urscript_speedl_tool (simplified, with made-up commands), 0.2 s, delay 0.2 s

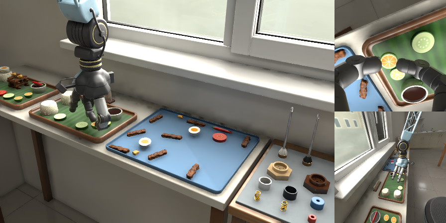R -206 492 882, -1 100 1, -55 -1 84, 21, tips 0 -25 158, 30 117 163, 0 19 160, -30 117 163. Camera 1336, 1 45 89, 100 -2 0

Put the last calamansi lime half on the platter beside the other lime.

speedl(in_tool([0.000, 0.000, 0.000, 0.00, 0.00, 0.00]), a=5)
rq_move(224)
set_thumb([0.000, 0.000, 0.000])
set_index([0.000, 0.000, 0.000])
set_middle([0.000, 0.000, 0.000])
set_ring([0.000, 0.000, 0.000])
